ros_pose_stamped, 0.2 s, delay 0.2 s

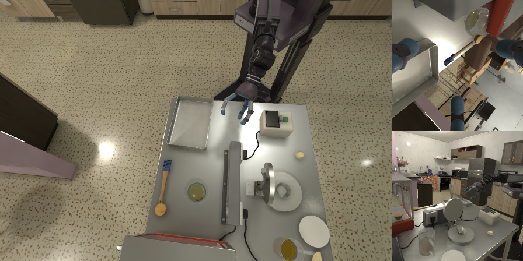R 612 368 199, 74 26 -62, 63 5 77, 92, tips 0 -55 147, 46 27 146, -46 27 147. Camera 969 620 922, -23 -39 -89, -78 63 -7
pose: {position: {x: 0.6116, y: 0.3678, z: 0.1987}, orientation: {x: 0.579, y: 0.688, z: 0.375, w: 0.223}}
gripper: {position: 0.0918}
thumb: {thumb_x: 0.0000, thumb_y: -0.0545, thumb_z: 0.1468}
index: {index_x: 0.0463, index_y: 0.0271, index_z: 0.1464}
middle: {middle_x: -0.0465, middle_y: 0.0267, middle_z: 0.1467}

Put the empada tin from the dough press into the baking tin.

pose: {position: {x: 0.5887, y: 0.4784, z: 0.2068}, orientation: {x: 0.654, y: 0.604, z: 0.436, w: 0.133}}
gripper: {position: 0.0921}
thumb: {thumb_x: 0.0000, thumb_y: -0.0543, thumb_z: 0.1468}
index: {index_x: 0.0465, index_y: 0.0273, index_z: 0.1464}
middle: {middle_x: -0.0466, middle_y: 0.0266, middle_z: 0.1464}
